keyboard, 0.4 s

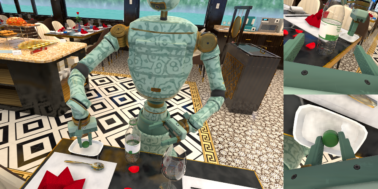R -228 553 533, 0 100 0, -91 0 -41, 30. L 91 498 543, -90 0 -43, -43 0 90, 100. Camera 591, 2 48 88, 100 -5 0

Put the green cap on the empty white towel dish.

R> d1 f16 s1 x10
